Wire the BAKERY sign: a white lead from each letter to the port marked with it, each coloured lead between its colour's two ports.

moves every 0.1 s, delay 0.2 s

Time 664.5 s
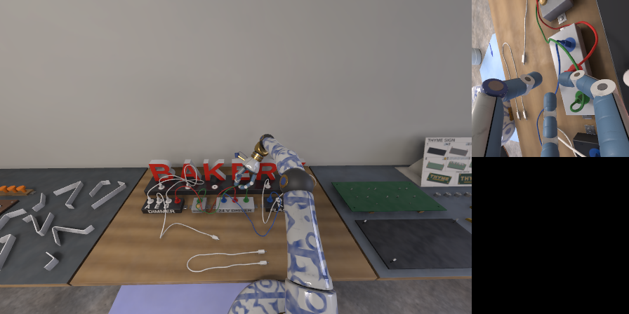C535 R504643392446574460559568544025t500480647i518510647m482510647e544588337

hold
hold
R500501500
hold
hold
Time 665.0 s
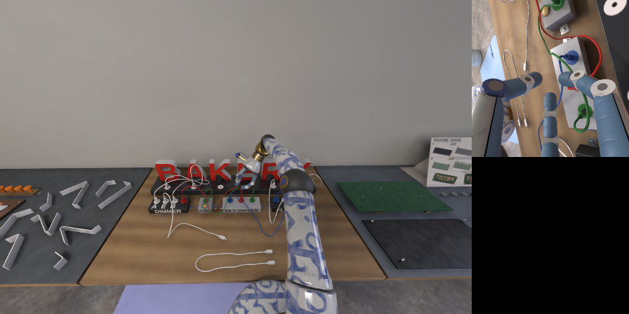C535 R504643392445573460559568543025t500480647i518510647m482510647e545589336

hold
R497500496500505500500
R493500492500511500500
R490498486500520500500
R487498483500528500500
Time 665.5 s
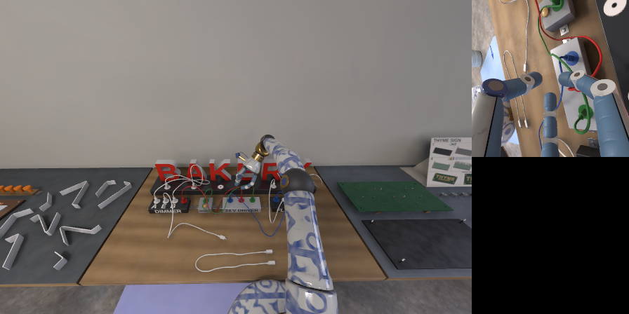C535 R503643391443573462561568540025t500480647i518510647m482510647e547583333

R486498480501534500500
R485498480501538501500
R486498481500539501500
R487498483500539500500
R487499484500538500500
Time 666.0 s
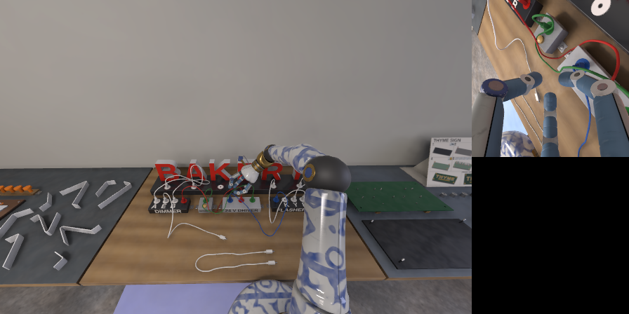C535 R495642383432573499573568501025t500480647i518510647m482510647e550556310

R487500484500538500500
R486500484500538500500
R487500485500536500500
R492501489500527500500
R496502494500516500500
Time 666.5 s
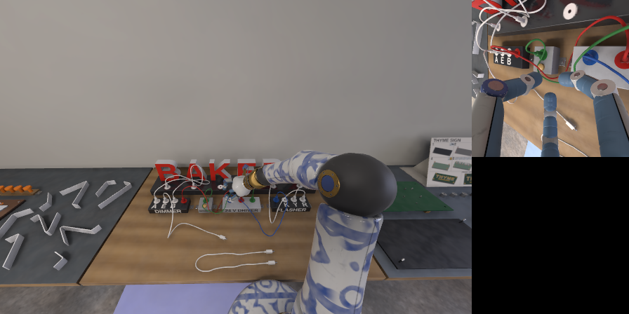C535 R488641376447573543557568454025t500480647i518510647m482510647e540542288

R497502497500510500500
R496501497500509500500
R496500497500509500500
R496502497500508500500e487498493
R497503497500508500500e480497490
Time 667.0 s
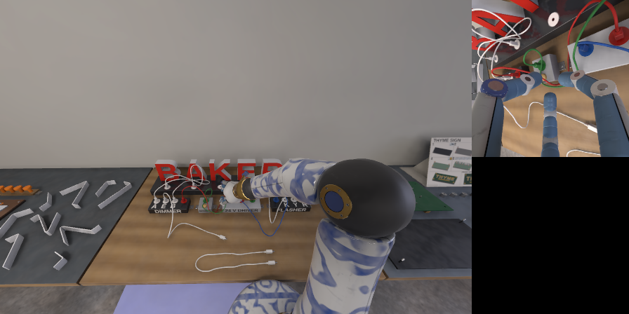C535 R486641373461573556542568440025t500480647i518510647m482510647e538540284

R496502496500509500500
R497500497500509500500
R496500497500509500500
R496501497501509500500
R496501497501509500500
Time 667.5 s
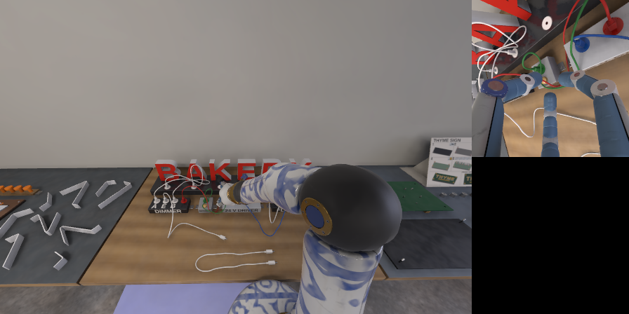C535 R485641372469574560534567434025t500480647i518510647m482510647e529540280

R497500497501509500500
R497499498500509500500
R498501498500509500500
R497501498500508499500
R496501498500508499500
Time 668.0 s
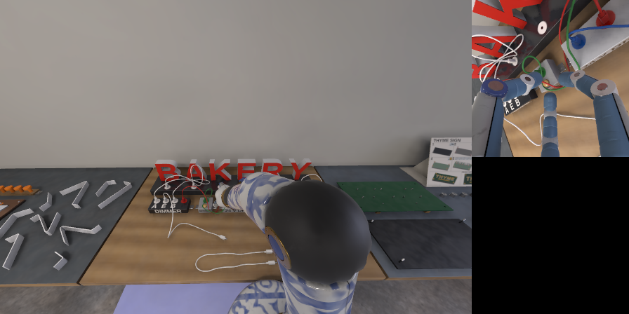C535 R484641370479574564522568430025t500480647i518510647m482510647e515540272

R495501497500511500500
R492502493500522500500
R487501489500532500500
R484500488501537499500
R486502489500539499500
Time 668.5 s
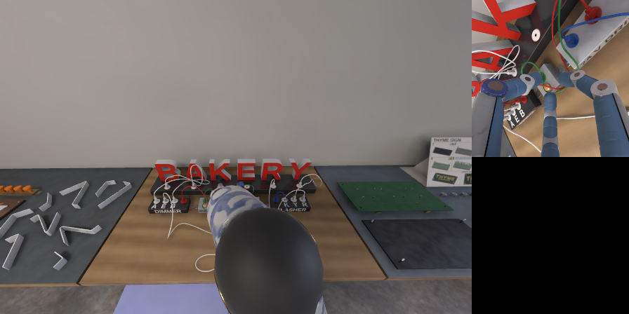C535 R482641368493574567506567426025t500480647i518510647m482510647e501544265

R486503489500539500500
R486504489500539500500
R486504489500539500500e482516532
R487505489499539500500e487515542
R488506489499539500500e491517548
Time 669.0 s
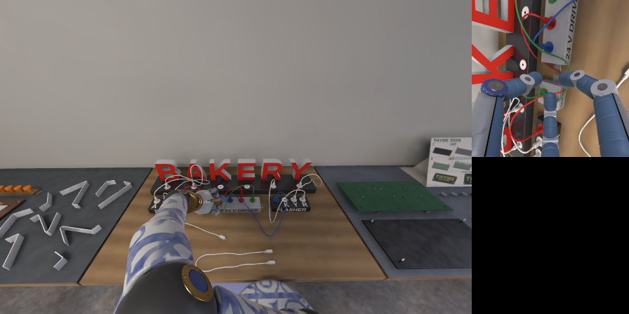C535 R476641362538573557458568440025t500480647i518510647m482510647e480557260

R487508489499538500500e494520553
R488510490499538500500e498523557
R489514490499539501500e503526559
R492520490499539501500e508529560
R495526492499536501500e512529556
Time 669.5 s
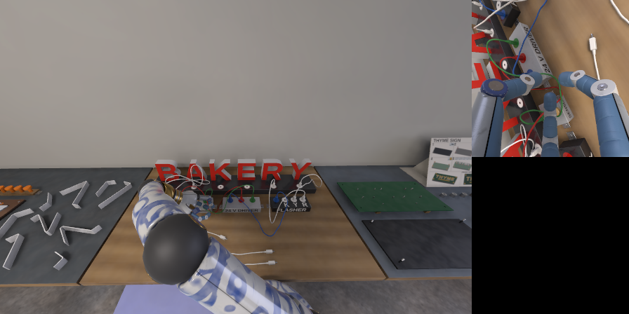C535 R469644355566573519430569481025t500480647i518510647m482510647e475567284

R501536495499525501500e510525541
R505542497499514501500e506520526
R505536498499506501500e504513515
R503523499e503506508
R502511500
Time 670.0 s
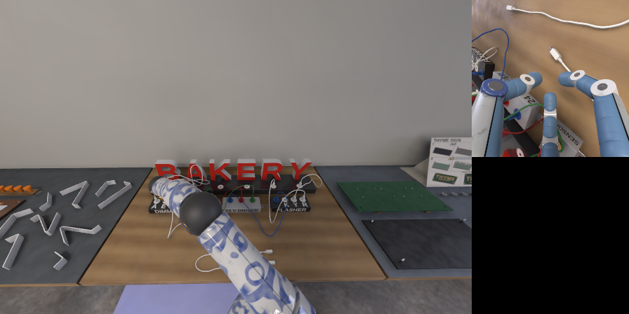C535 R467659349567572484430569518025t500480647i518510647m482510647e479581307

R501504500500500501500
hold
hold
hold
hold
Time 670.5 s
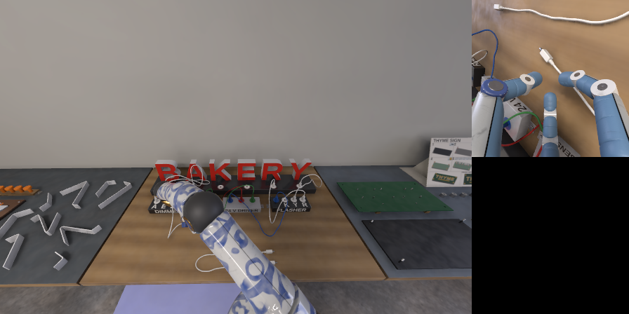C535 R468665349566573482429568519025t500480647i518510647m482510647e479583310

R501501501
hold
R501501501
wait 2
R505504498500501500500
R512507495500503500500
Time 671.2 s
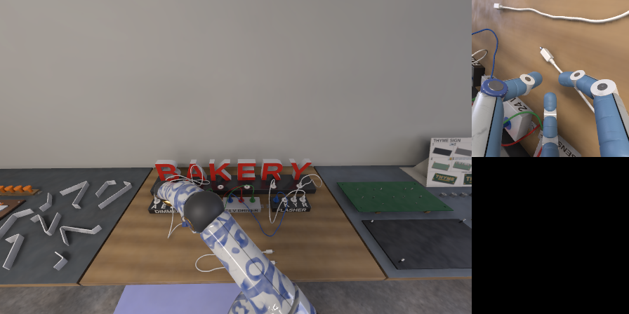C535 R469665350566573482429568519025t500480647i518510647m482510647e480583310

R521511492500507500500
R526514490500510500500e514490506
R525516490500509500500e514492507
R520516492500505500500e510495505
R513514494500502500500
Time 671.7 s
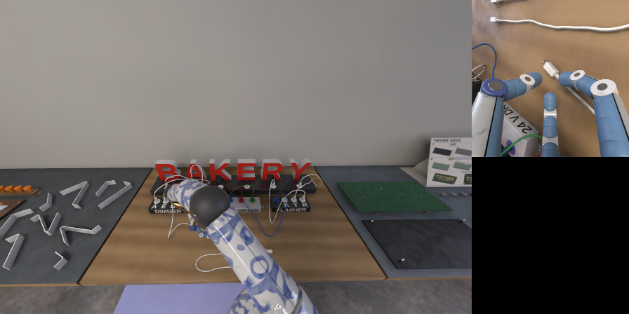C535 R478670346564573475432568526025t500480647i518510647m482510647e483580311

R507511497
R504507499
R503505499
hold
Rm500501500
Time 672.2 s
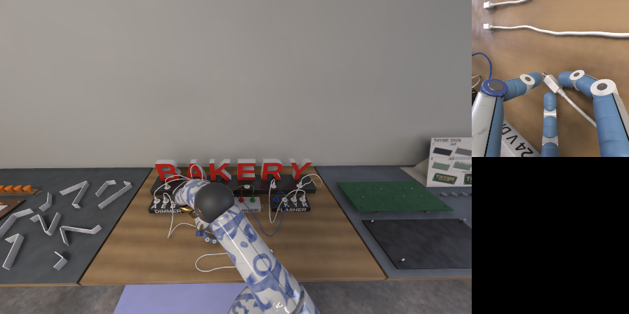C535 R483675344563573474433568528024t500480647i517509646m482509647e486578313

Ri501502501m500502500
Ri502502501
Rt500503500i499500501m502500500
Rt500505500i497499501m504499500
Rt500505500
R500502500t500505500i496499500m504499500
Rt500504500i496499500m504499500
Rt500502499i496499499m503499499
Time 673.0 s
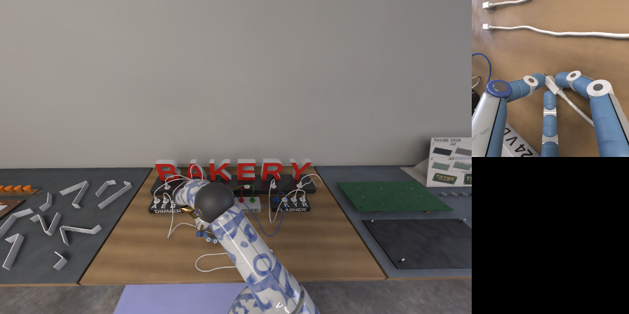C535 R483675343563573474433568528016t500484647i514507647m486508646e486578313

Rt500504497i493497496m506497496
Rt500506497i491496495m509496495
Ri491496495
Ri491497496
Rm508497496
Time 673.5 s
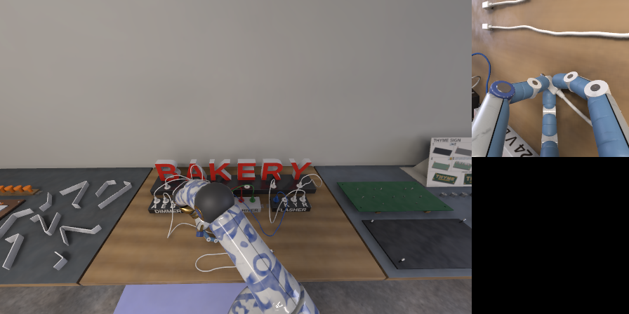C535 R483676343563573474433568528007t500491644i512504645m488505645e486579313

hold
R500502500m509497496
hold
Ri491498496
R500499500m509498496
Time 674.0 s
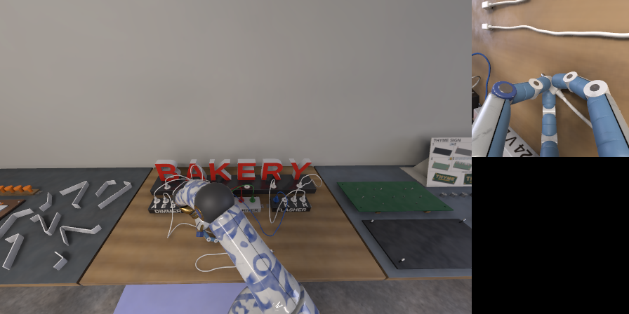C535 R483676343563573474433568528007t500492644i512504645m488505645e486579313

R500497500
R500493500
R501488500
R501482500
R500478500
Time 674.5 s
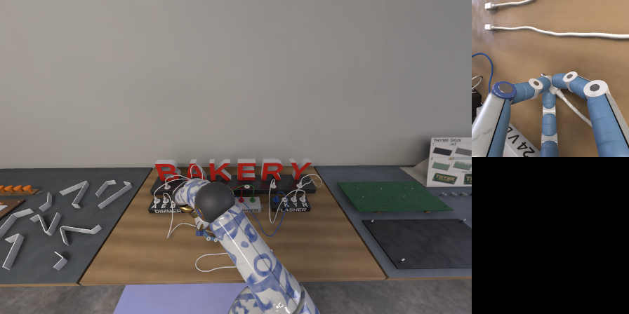C535 R483673343563573474433568528007t500492644i512504645m488505645e487577312

R500480500
R500484500
R500492500
hold
hold
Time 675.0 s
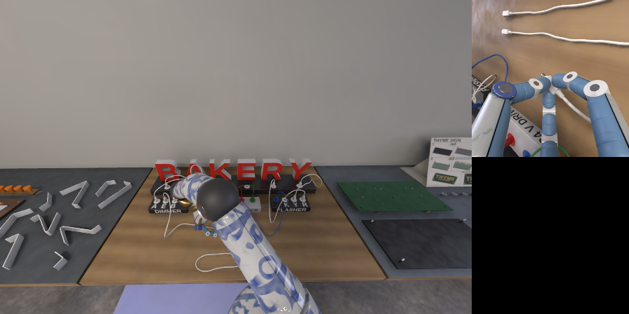C535 R483664344563573474432568528007t500492644i512504645m488505645e489572310

Rm509499496
R501500500t500503498i488497494m511497495
R502493502500501501500t500508495i482494489m518494490
R504483506501501503500t500510494i479492487m520492488
R509467514504501509500
R515454523507501516500t500506497i479492487m520492488
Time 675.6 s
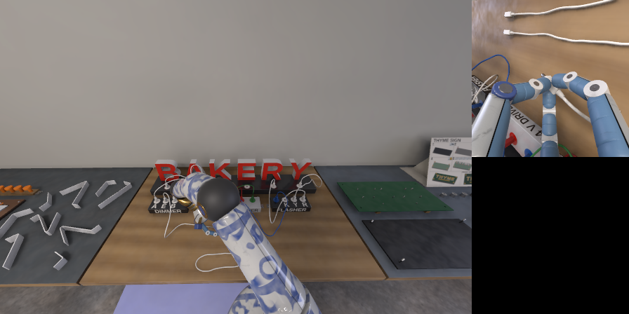C535 R483661344562574473432568529004t500494642i511504645m489505645e491570309

R523450533511502524500i479493487m521492487e558457489
R528455541513502528500e571462492
R531466546514503530500i478493487m521493487e573473495
R531478547514503530500e571484498
R532488549514502530500i478494487e572494501
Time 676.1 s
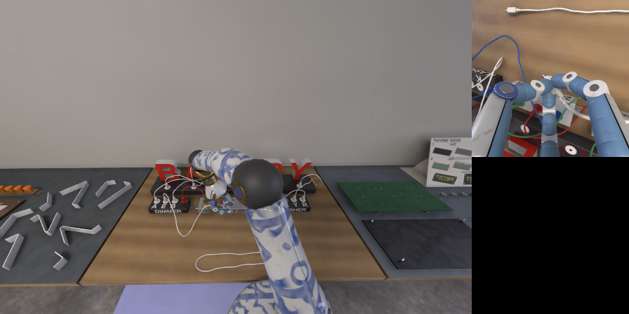C535 R491641358534593485416537539003t500495642i511503645m489504645e513554305

R534495551515502530500e575504505
R535500554516503531500e578516508
R537502557516503532500m522493487e580528511
R537507558516503530500t500505497i477494486e580544515
R534519556515503526500e576562521
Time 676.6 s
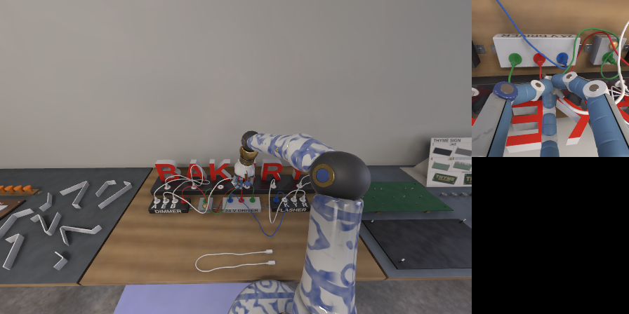C535 R508634388476596513415472545003t500495642i511503645m489504645e559556308

R526533548512502520500m522494487e563572523
R512546531506501512500t500504498m522494486e541566521
R499549514502501505500i477495486e521549517
R494543505
R495532502m523494486
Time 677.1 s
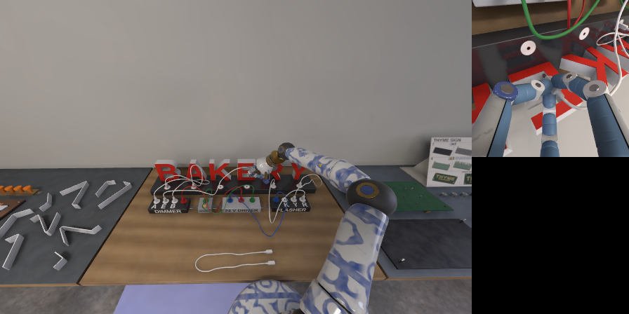C535 R520645410446578531432438538003t500495642i511504645m489505645e583582316

R497520501
R498510500i476495485
R499505500
Rt500503499
Ri476495486
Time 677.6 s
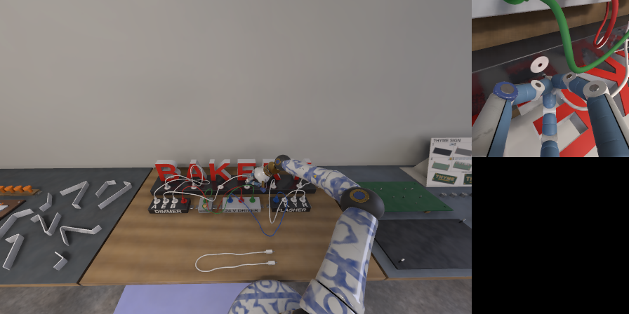C535 R518659412446578532433437539003t500495642i511504645m489505645e586592320

hold
R500502499t500506497i472493482m527492482
R499505499t500506496i471492480m528491481
R499507499
R498508499501499500500
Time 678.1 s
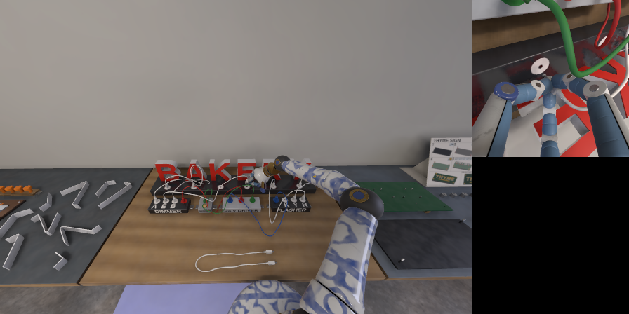C535 R518659412446578532433437539003t500495642i511504645m489505645e586592320

R498507499m528491480
Rt500505497
R500502500i471492479
hold
Rt500505498
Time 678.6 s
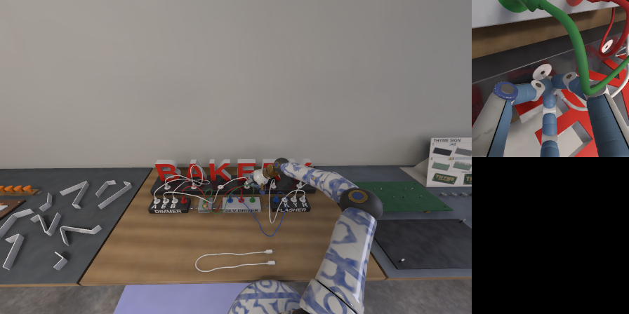C535 R517662412445577532432437538003t500495642i511504645m489505645e586593321

R499501500i471493480
R498502501t500504498
R498503502
R499505501
R500506500m528492480
R500506500
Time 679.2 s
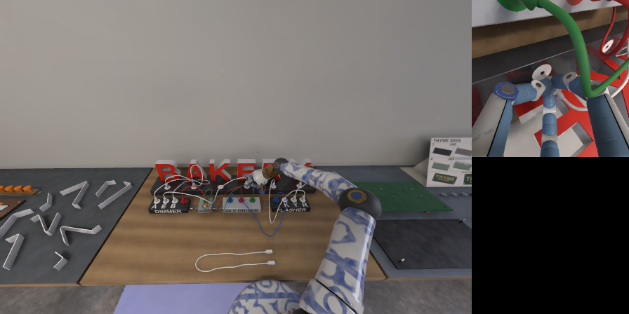C535 R517663412445577532432437538003t500495642i511504645m489505645e585593321

R500507500i471494481m528492481
R500508500499500500500t500503499
R500510500t500502499
R499512500i471493480
R499513501t500501500i471493480
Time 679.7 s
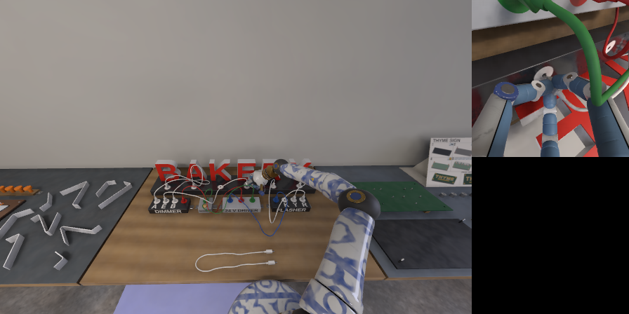C535 R517664413445577532433436537002t500496642i511504645m489505645e585594322

R500502501500500500500t500509494i476487483m523487484
hold
R499501501i476488483
Ri476490484m524490484
hold
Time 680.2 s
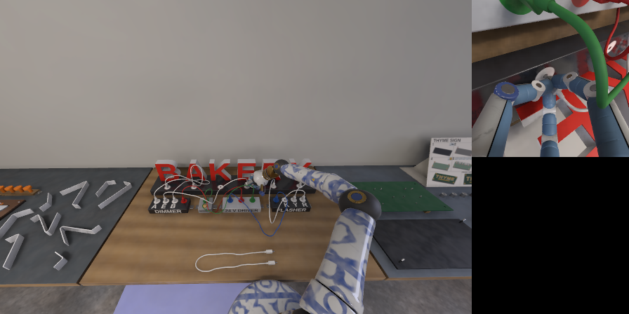C535 R517664412445577533433436537002t500496642i511503645m489504645e586594321

hold
hold
R499504501499500500500
R499506500
hold
hold
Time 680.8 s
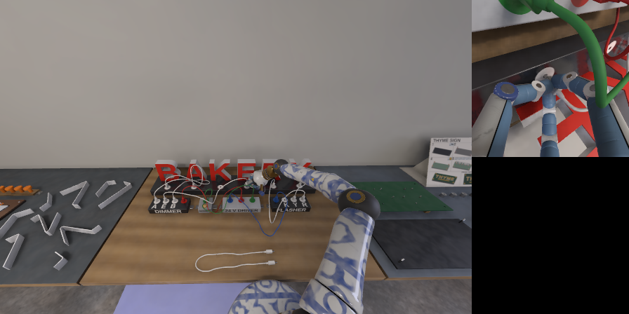C535 R517664413445577532433436538002t500496641i511504645m489504645e586595322

hold
R499497501t500505497i487495493m513495493
R499489500t500500501i499500500m501500500
R499488500t500499500i500501500m500501500
R500493500t500498500i501501500m499501500
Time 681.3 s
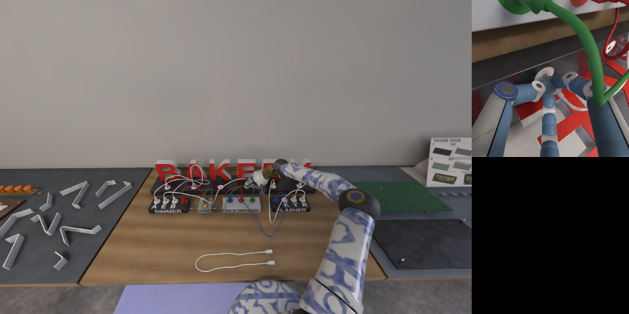C535 R517663412445577532433437538003t500496641i511503645m489504645e586594321

R499494501496500495500t500497499i501501499m499501499
R497492502493500489500t500497500i501501499m499501499
R495492502492500485500m499501499
R495494502492500485500t500496501i501502500m499501500
R496495502491500485500t500493503i501503501m499502501
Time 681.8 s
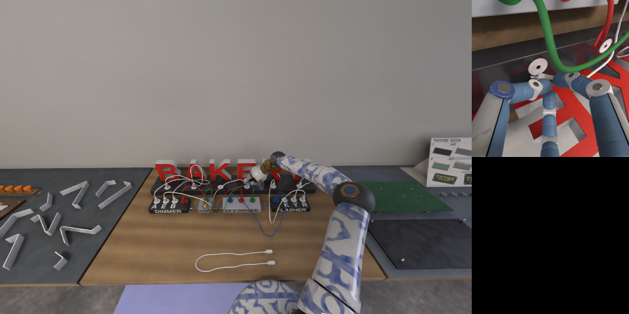C535 R516658413456586525425449542009t500493641i514505645m487506645e577587324

R496495502491500485500t500492504i502503502m498502502
R495496502492500485500t500493504
R495497502492500486500i501502501
R497498501495500491500t500497501
hold
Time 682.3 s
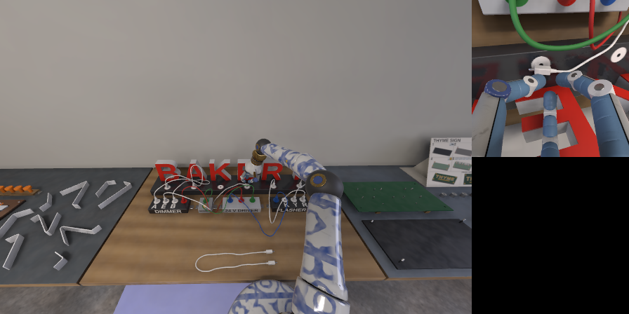C535 R515656413479597511415477548019t500483646i516508647m485508646e558585332

hold
hold
R498502497499498497500t500498500i502501500m498502500
R498502494498496495500
R495502495496492491500
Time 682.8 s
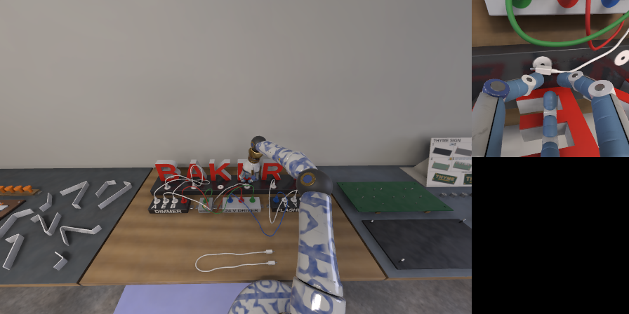C535 R515655413483598509415481548020t500482646i516509647m484508646e556585333

R495502497494488487500
R493503499493485484500
R494503499494484483500
R494503500495484482500
R494503501497483481500
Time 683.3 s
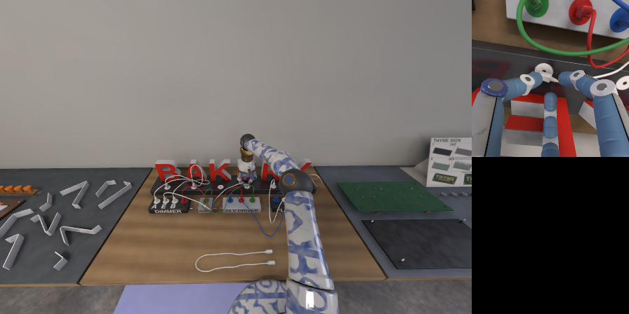C535 R513656411506600498404506528025t500480646i517510647m483510646e540590337

R494503502498483480500
R494503502499483480500
R494503503500484481500
R494504503501484481500
R494504504502485482500
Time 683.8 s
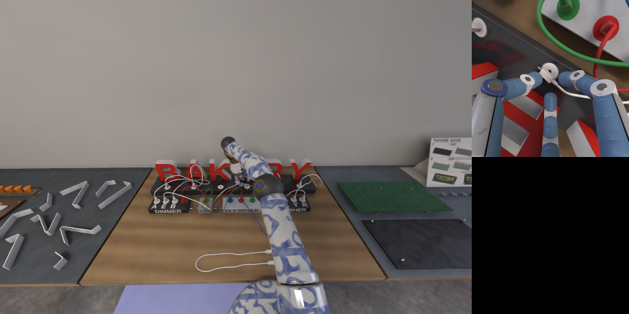C535 R511657412536593500407536501025t500480646i517510647m483510646e525595339

R494503504502486484500
R495502504502490489500
R497502504502494493500
R499502503501497497500
hold
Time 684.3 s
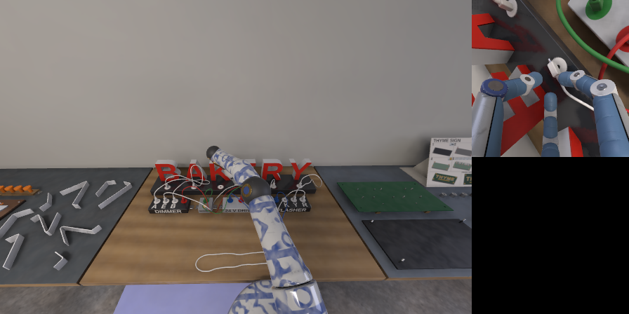C535 R509657415558580513422560482025t500480646i517510647m483510646e515597338

hold
hold
R504504500
R508509499
R511513499500499500500
R512515499
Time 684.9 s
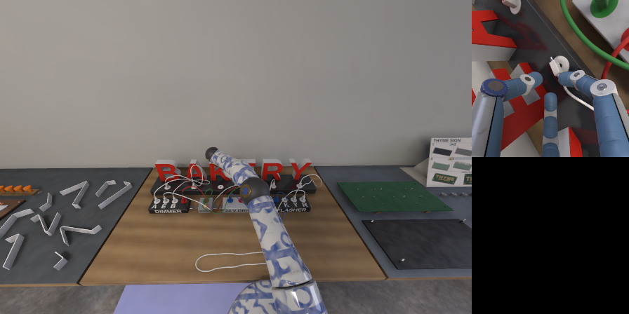C535 R509658415559579514423561481025t500480646i517510647m483510646e515597338

R510513499
R507510499
R504507500
R502505500
R501503500
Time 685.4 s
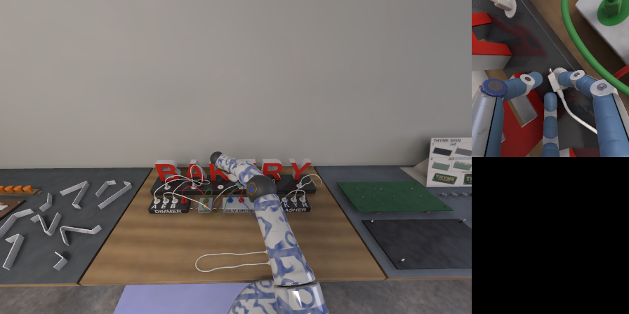C535 R514664415559579515423561480025t500480646i517510647m483510646e520596338

hold
hold
R499502500t500502500i497498500m502499500
Rt500504500i495497500m504497500
R499502500t500504500
R500502500t500504500i495497500m504497500
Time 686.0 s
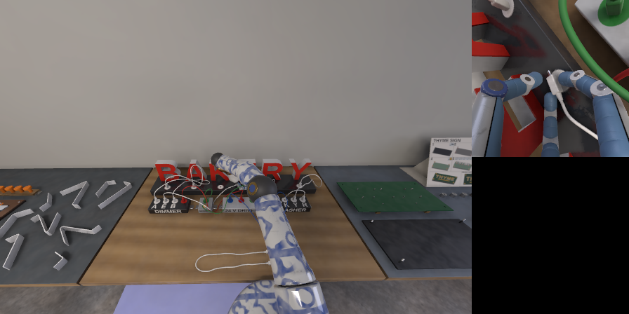C535 R515665415559579515423561480023t500481646i517510647m483510646e520597339

Rt500504500m504498500
Rt500501499i496498498m503499498
R500500499t500505498i491496496m508496496
R500497499t500507497i488494494m511494494
R500493499
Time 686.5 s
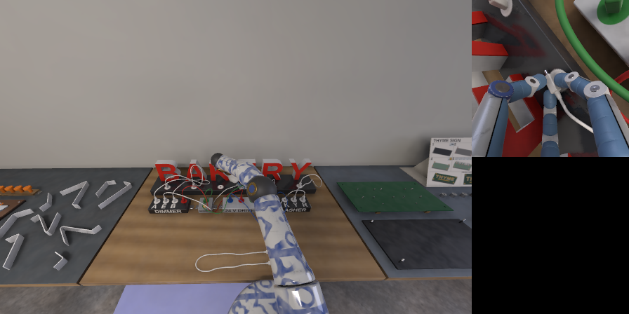C535 R514666415559579515423561480013t500486646i513506647m486507647e520597339

R500490498
R500486497
R500482497
R500483498
R501488498
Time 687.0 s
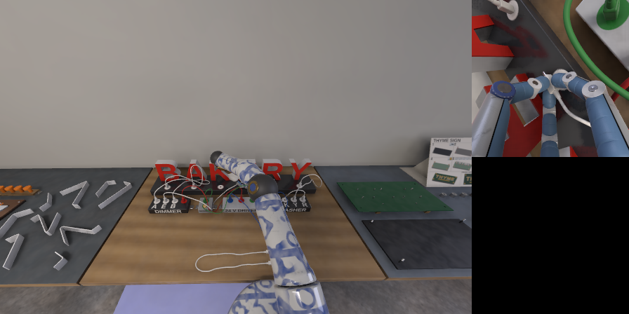C535 R514661414559579515423561480008t500490645i511503646m488505646e520594338

R501494499
R500498499
hold
R500501500
R501501500500501501500t500505498i487496493m512495494
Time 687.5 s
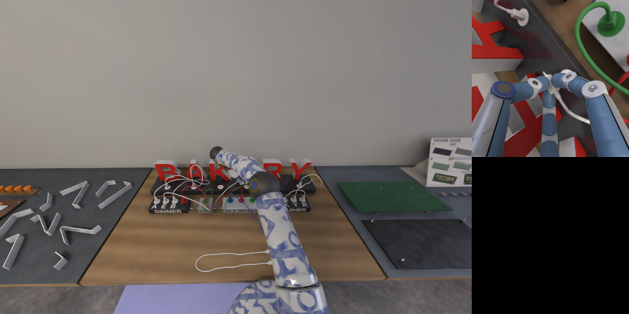C535 R514655413559579515423561480008t500490645i511503646m488505646e521591337

R501500499500503504500t500510494i481492488m519491489
R501499497499505509500t500512493i478490486m521490487
R503498496499509517500m521490487
R505498496499513524500i477491485
R506499497500516530500
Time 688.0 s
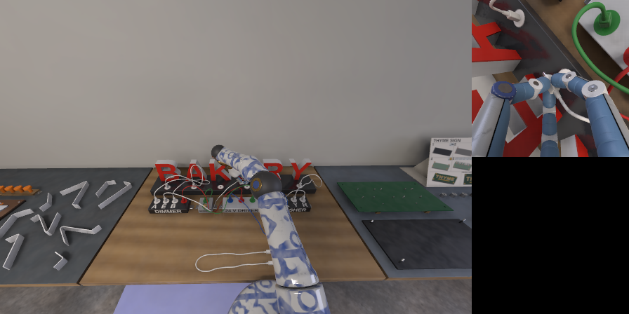C535 R514655413555583512419556483006t500492644i511503646m489505645e523590337

R506500498502518533500
R506501498505518535500
R505502498507517535500
R505503499510517534500
R505505500512516533500
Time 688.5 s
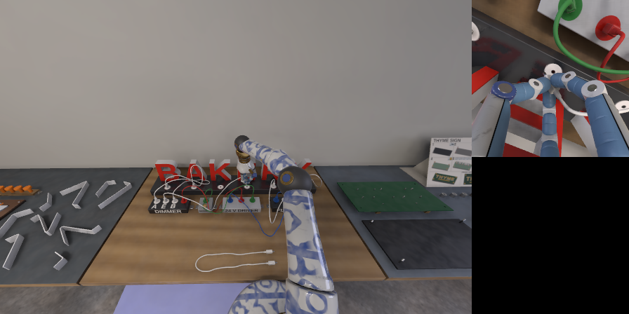C535 R516655411508599506401507510005t500492644i511502646m489505645e546583334

R506506500513515531500
R505507500513513528500t500510495i477493486
R503507501511510520500
R502506502508506513500
R501505501
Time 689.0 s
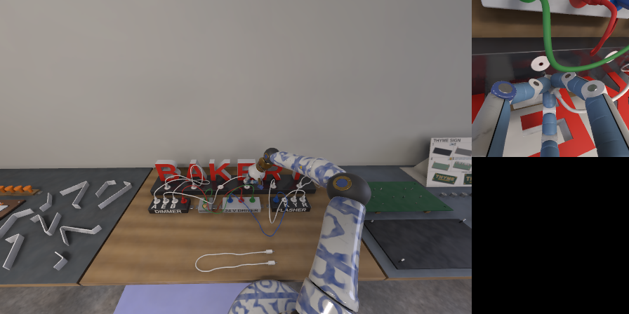C535 R516657412460586531419451532005t500492644i511502646m489505645e575581322

R501503500501501502500
hold
hold
hold
R500504500499499501500t500511493i474492483m523489485
